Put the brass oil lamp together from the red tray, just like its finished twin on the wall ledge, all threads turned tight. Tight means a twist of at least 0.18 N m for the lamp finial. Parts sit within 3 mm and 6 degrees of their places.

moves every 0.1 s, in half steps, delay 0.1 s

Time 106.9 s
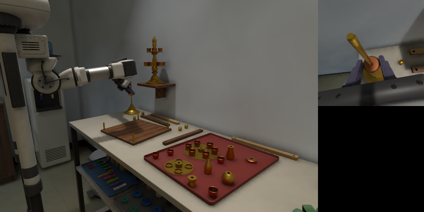C512 R450561615550571549570500429039e459509506

R501564498
R500542500
R500526500
hold
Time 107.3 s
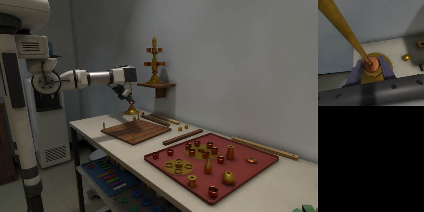C512 R451573616550571549570500429039e459515507

hold
hold
R500502500500500500510
hold
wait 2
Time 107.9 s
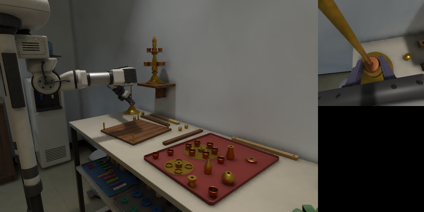C512 R450574615550571549570500429044e459515507

hold
hold
R493490492
R481472480
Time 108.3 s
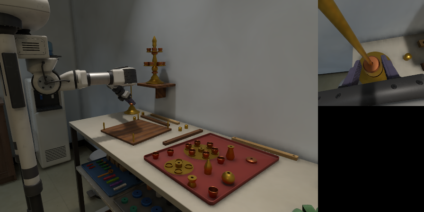C512 R450573615550571549570500429049e459515507

R471450461500502500500
R467434440500506500500
R486434417500512500500e517452457
R521448395500522500500
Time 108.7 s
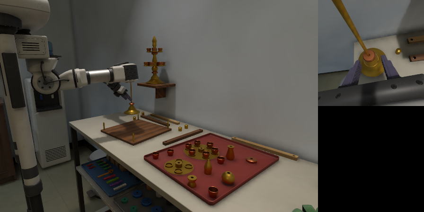C512 R445561603552571548567500426049e462507501

R551460384500530500500
R564468380500534500500
R570472378498534499500e523478410
R571474377497536501500e518476405
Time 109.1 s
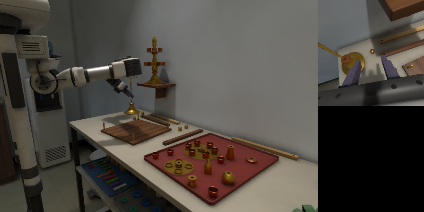C512 R456554578562570535549500413049e468502482

R570474374499536502500e511478401
R570478374500536500500e506480398
R570480374498536499500
R570484374498536499500
